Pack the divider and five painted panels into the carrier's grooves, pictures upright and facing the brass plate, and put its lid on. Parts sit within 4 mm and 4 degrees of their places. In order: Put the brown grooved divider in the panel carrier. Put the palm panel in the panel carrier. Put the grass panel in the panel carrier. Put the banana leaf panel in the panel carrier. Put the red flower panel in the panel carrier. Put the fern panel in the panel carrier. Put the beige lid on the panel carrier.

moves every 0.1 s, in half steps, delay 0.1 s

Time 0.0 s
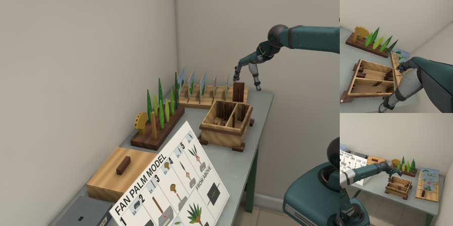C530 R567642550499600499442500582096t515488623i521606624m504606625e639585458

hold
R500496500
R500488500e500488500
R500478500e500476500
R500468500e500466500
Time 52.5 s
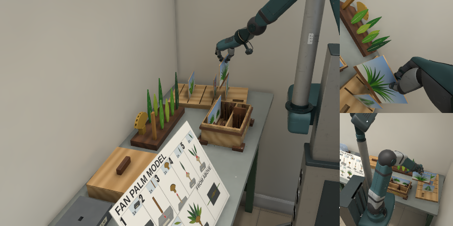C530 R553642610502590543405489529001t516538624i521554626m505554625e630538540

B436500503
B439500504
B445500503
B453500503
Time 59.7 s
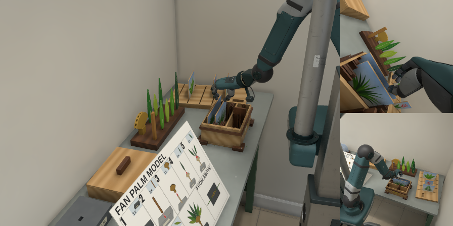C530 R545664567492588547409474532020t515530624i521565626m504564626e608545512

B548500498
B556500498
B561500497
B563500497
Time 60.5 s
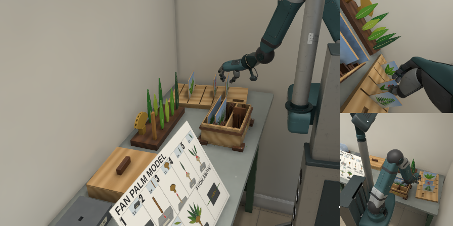C530 R559665611492588547409474533020t515530624i521565626m504564626e620545553

B529500499
B516500499
hold
hold
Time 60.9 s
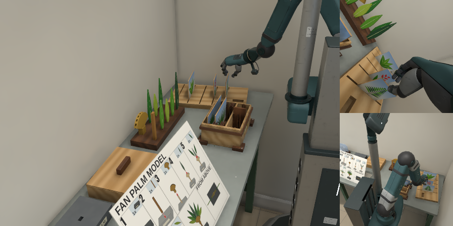C530 R563665625492588546409474534020t515530624i521565626m504564626e624545566

hold
hold
hold
hold
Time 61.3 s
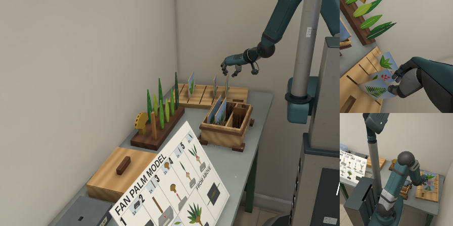C530 R563665625492588547409474533020t515530624i521565626m504564626e624545566

R484500508500498498500
R464500519498496496500
R440500529498496496500
R423500537496494494500
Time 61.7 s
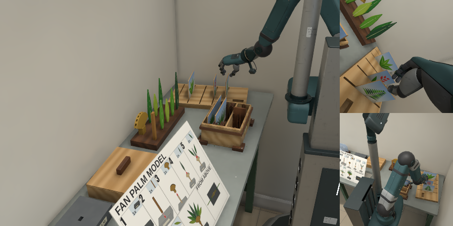C530 R558665627493589546408476532020t515530624i521565626m504564626e621547568

R411500541496492492500
R407500544496492494500
R405500544498494494500
R405498544498494494500
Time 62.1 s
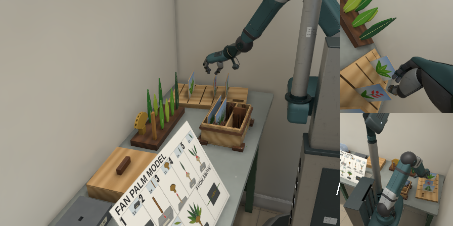C530 R541665635496590543406482528020t515530624i521565626m504564626e614553572

R409498542498494494500
R419502535498494494500
R442512523498496496500
R470518512
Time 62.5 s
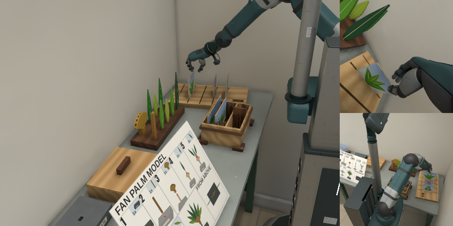C530 R521665645499591541404488524020t515530624i521565626m504564626e603565578

R488512504
hold
R500500498
hold
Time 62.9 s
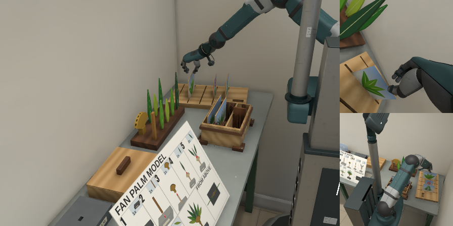C530 R518668646499591541404488524020t515530624i521565626m504564626e602567578

hold
hold
R502500500
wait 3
R500510502500498498500
R500520502
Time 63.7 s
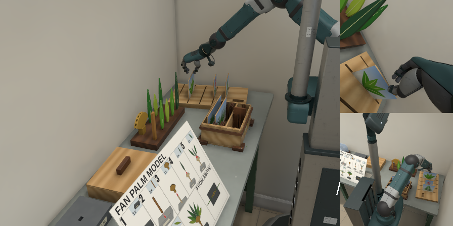C530 R518669646499591541403489523020t515530624i521565626m504564626e602568579

R502528502
R502528502
R502526500
R500522500
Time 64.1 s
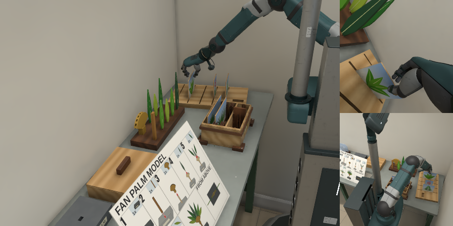C530 R518674647500591541403489523020t515530624i521565626m504564626e600571580

R500514500
hold
hold
Rt500505500i500494500m500494500
hold
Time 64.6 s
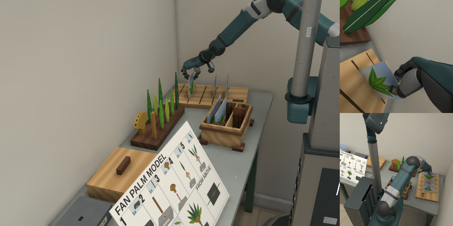C530 R518676647499591541403489523020t515530624i521565626m504564626e600572580

Rt500505500i500493500m500494500
Rt500505500i500493499m500494499
Rt500504500i500493500m500494500
Rt500504500i500494500m500495500
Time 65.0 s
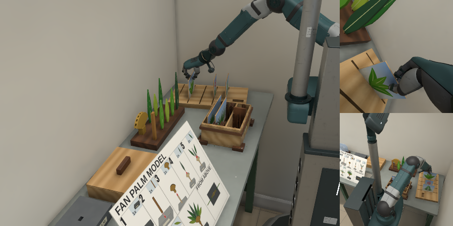C530 R518676647499591541403489523007t515535624i521557626m505558626e600572580

Rt500504500i500495500m500495500
Rt500503499i500497499m500499499
Rt500505498i500497498
Ri500498498
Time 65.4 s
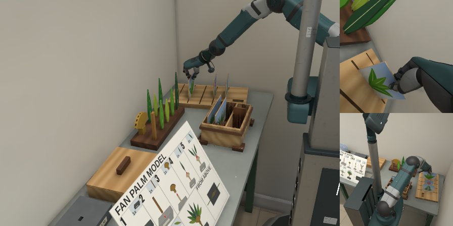C530 R518676647499591541403489523001t515537625i521552626m504553626e600572580

Ri500500499
Ri500500499
hold
R500496500
R500482500
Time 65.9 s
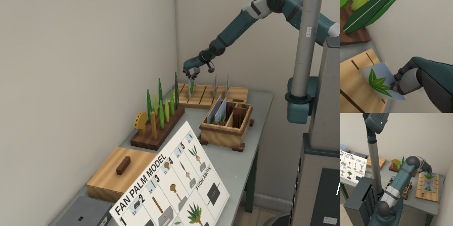C530 R518676647500591541403489523001t515536625i521551626m504553625e600572580

R500464500
R500444498
R500430498
R500410500
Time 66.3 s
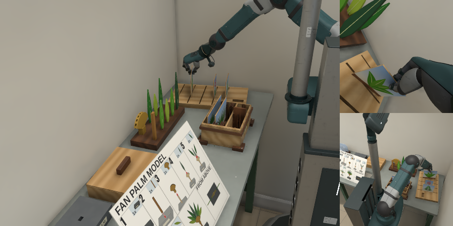C530 R518667647499591541403489523001t515536625i521550626m504554625e602568579

R502396500
R514392496500500500500
R532404489
R564442479500504498500
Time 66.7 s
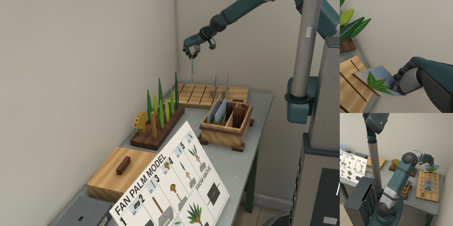C530 R521643645499591541403489523001t515536625i521550625m504554625e611555572

R594480472500506500500
R605500468500508500500
R607506466498508498500t502506498i500502499m500498499
R607508466498508498500
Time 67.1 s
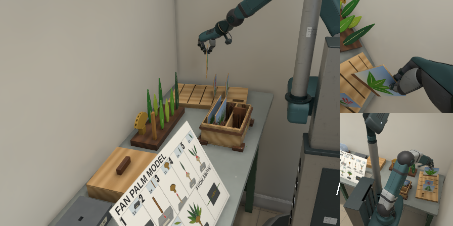C530 R540641639501591541405488528001t515536625i521550626m504554625e621546566

R607506468500510500500
R606502470500510500500t501504499i500498499
R600502470498510498500
R580502479498508498500
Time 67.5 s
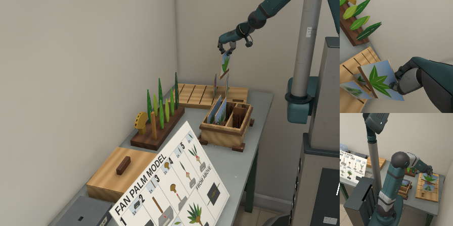C530 R562642632504591541407488534001t516538624i521554626m504553625e634539558

R554502487500506498500
R528502496
R510500500
hold
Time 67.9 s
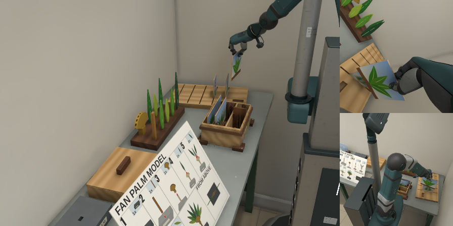C530 R572642629506591541408489537001t516538624i521554626m504553625e640536552

hold
hold
B494500500
B482500501
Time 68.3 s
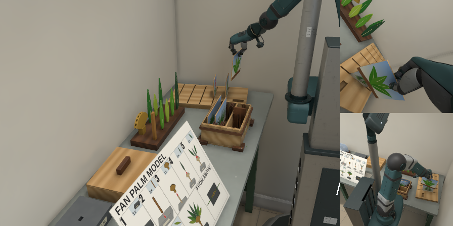C530 R572642629506591541408489537001t516538624i521554626m504553625e640536552

B470500502
B459500503
B449500503
B442500503
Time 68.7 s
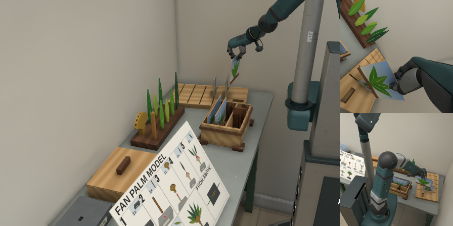C530 R566642612506591541408489537001t516538624i521554626m504553625e635536535

B438500504
B435500505
B436500505
B439500504
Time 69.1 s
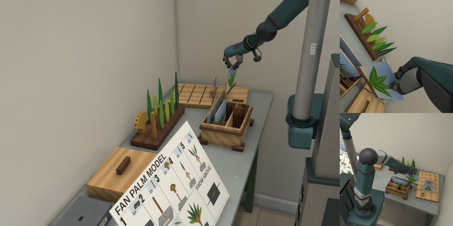C530 R558642584505591541407489536001t516538624i521554626m504553625e628536509

B445500504
B452500503
B462500502
B474500502
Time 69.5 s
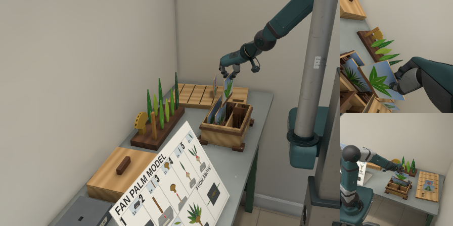C530 R552642565505591541407489535001t516538624i521554626m504553625e623536492

B487500501
Rt499503499
hold
hold
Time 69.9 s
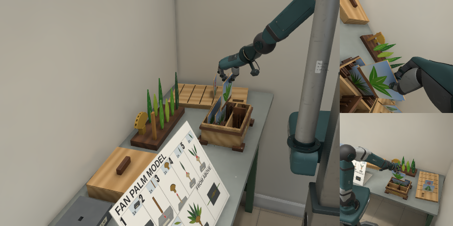C530 R550642560505591541407489535001t516538624i521554626m504553625e621536485

hold
hold
hold
R502510504502498496500
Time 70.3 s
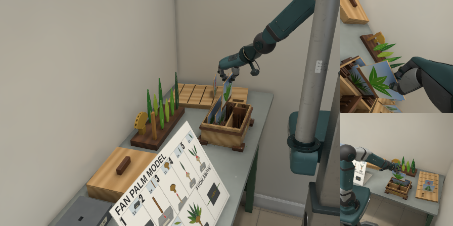C530 R550642560505591541407489535001t515537624i521554626m504553625e621536485

R504522508502496494500
R504536508502496494500
R504544506
R502540502502498498500
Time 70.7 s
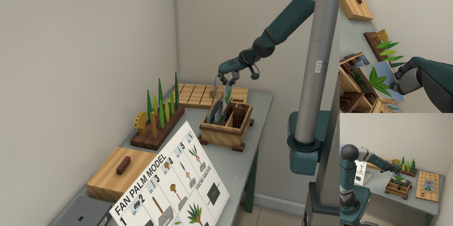C530 R551648562507590542406492532001t515537624i521553626m504553625e619537488

R500528500
R500514500
hold
R502500500
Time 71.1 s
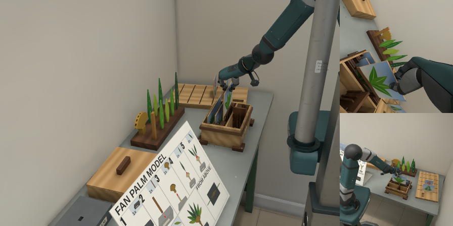C530 R551653562508590543405493532001t515537624i521553626m504553625e615539492

hold
hold
hold
R498500500
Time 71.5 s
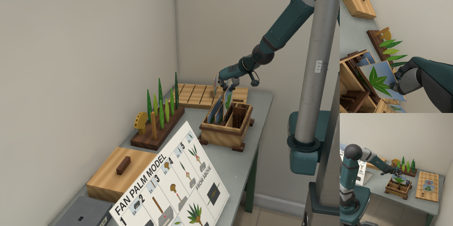C530 R551653562508590543405493532001t515537624i521553626m504553625e615539492

hold
hold
hold
R502502498
R502508498498502500500
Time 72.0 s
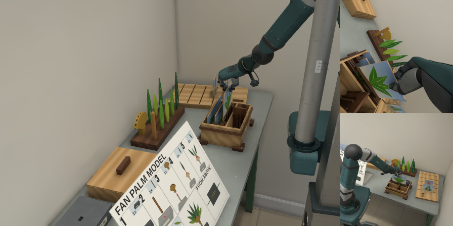C530 R551653562507590543405493532001t515537624i521553626m504553625e615539492

R500514500
R500514500
R500510500
hold
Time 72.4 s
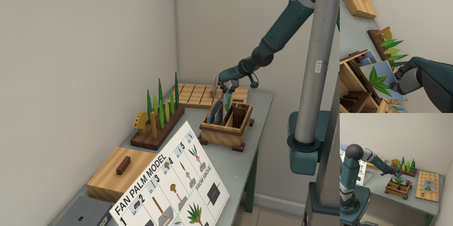C530 R551656562508590542406493533001t515537624i521553626m504553625e614540493

hold
hold
R500514498502498500500
R498530498504498502500
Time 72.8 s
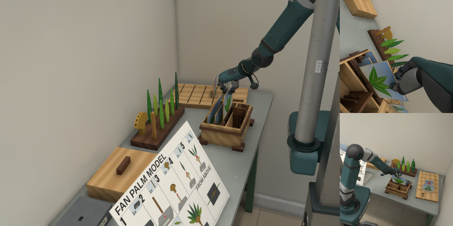C530 R551656562508590542406493532001t515537624i521553626m504553625e613540495

R498544498506500508500
R500554498508504514500
R504558498508504516500
R504556500508504516500
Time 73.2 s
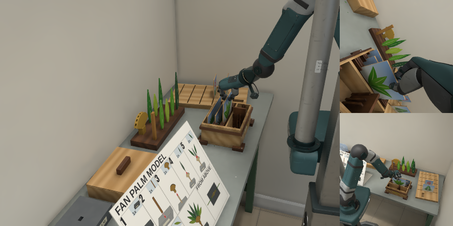C530 R551667561502588547407485533001t515537624i521553625m504554625e606546502

R502548498508504514500
R502536498506502512500
R502520498
R502506500502500502500
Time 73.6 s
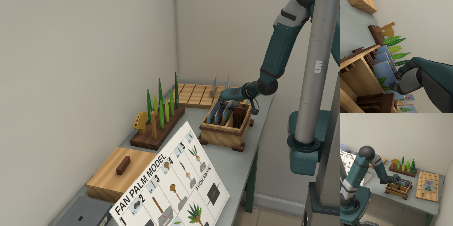C530 R551675561496586551409475534001t515537624i521553625m504554625e600551508

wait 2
R500500500t501503499
Rt500501500i500499500m500499500
Rt500499500i500501500m500501500
Rt500498500i500502500m500502500
hold
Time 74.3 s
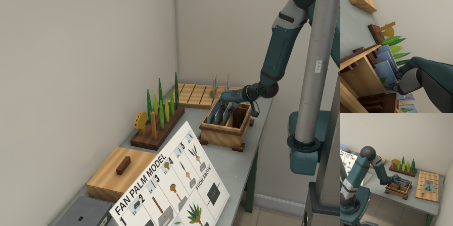C530 R551676561495586552410474534002t515536624i521553626m504555626e600552509

hold
R500498500i500501500m500501500
R500488500t500501500m500501500
R500474500t500496500i500508500m500507500
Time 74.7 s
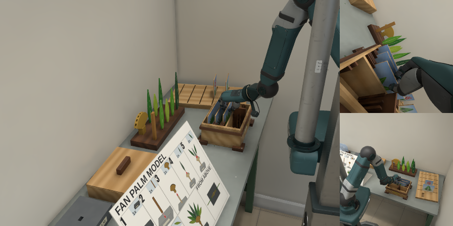C530 R551675562495586552410474534006t515535624i521555625m504556625e600552508

R502462500t500494500i500509500m500508500
R502458500
R500462500
R500468500
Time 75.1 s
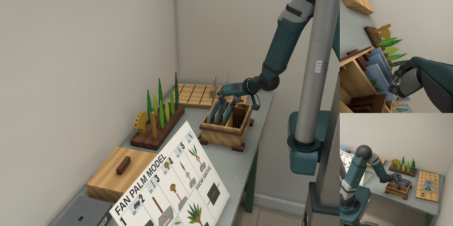C530 R551668561495585552410474534019t515530624i521563625m504564625e604547504

R500482500
hold
hold
hold
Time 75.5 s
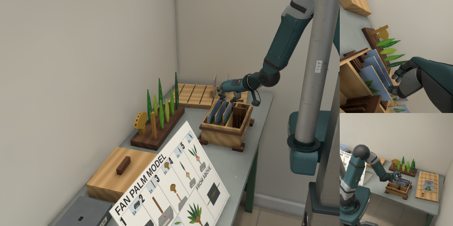C530 R551665561495586552410474534020t515529624i521564625m504564625e607545501

B506500500
B516500499
B529500498
B540500496
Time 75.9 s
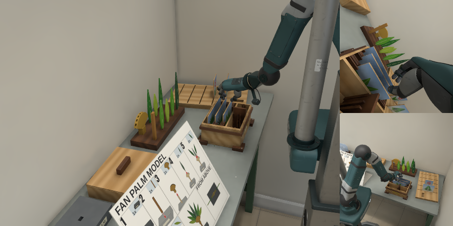C530 R552665565495585552410474534020t515529624i521564625m504564625e607545504

B549500495
B556500495
B561500495
B564500494
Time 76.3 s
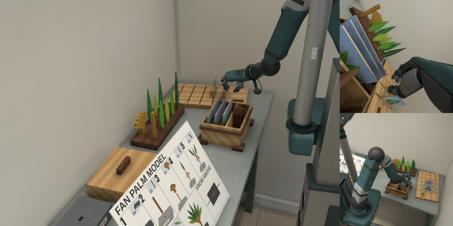C530 R560665591496586552410474535020t515529624i521564625m504564625e615545530

B566499494
B565499494
B561500496
R500498498 B554500497
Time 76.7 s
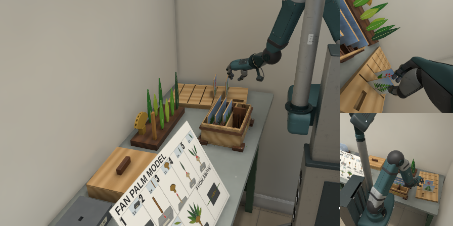C530 R570665620497586552411474537020t515529624i521564625m504564625e623545558

B546500496
B538500497
B527500498
B515500498
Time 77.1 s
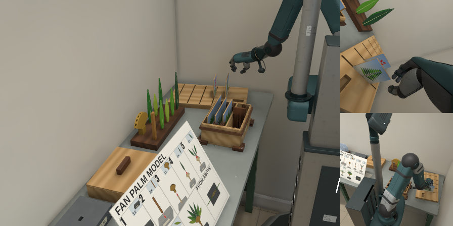C530 R575665636497586552411474537020t515529624i521564625m504564625e628545571

hold
hold
hold
hold
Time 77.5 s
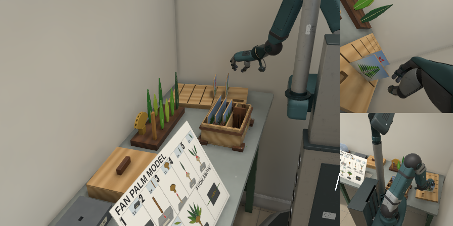C530 R576665638497586552411474538020t515529624i521564625m504564625e629545575

R480500502498496498500
R456500501496492494500
R430500503494488490500
R410500503492484488500
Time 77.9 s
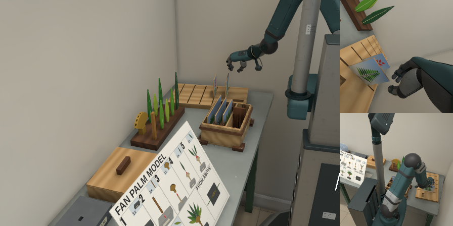C530 R567665638498587549408479533020t515529624i521564625m504564625e626546575

R400500502492484488500
R404502502492486488500
R432512499494490492500
R464520497498494496500
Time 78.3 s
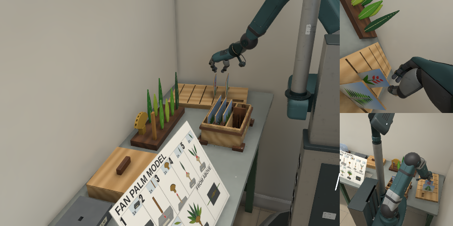C530 R549666639501590544404489525020t515529624i521564625m504564625e618551576

R486514498
R496504498
hold
R500500498
R500502498
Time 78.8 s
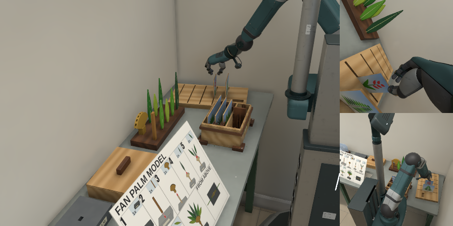C530 R547668639501590544403489524020t515529624i521564625m504564625e617552577

R500516498
R498532498
R498538500
R500536500
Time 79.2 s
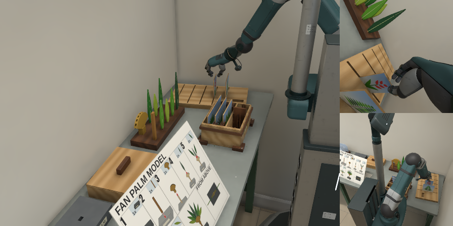C530 R547671639501590544403489524020t515529624i521564625m504564625e615554579

R500522500
hold
hold
Rt500504500i500495500m500495500
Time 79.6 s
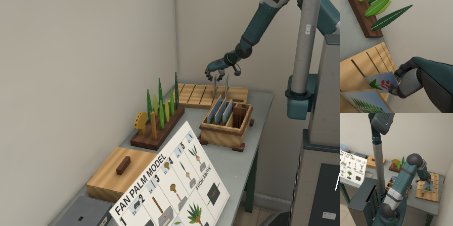C530 R547677639501590544403489524020t515529624i521564625m504564625e612557581

hold
Rt500504500i500495500m500495500
Rt500504500i500494500m500495500
Ri500495500m500495500
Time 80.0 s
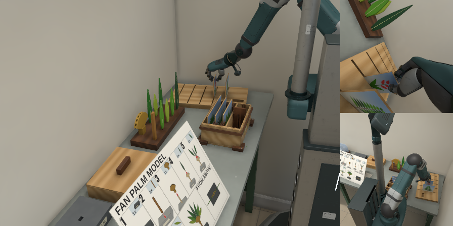C530 R547677639501590544403489524010t515534624i521558626m504559625e613557581

Rt500503500i500494500m500495500
Rt500503501i500494500m500495500
Rt500504500m500495500
Rt500501500i500497499m500498500
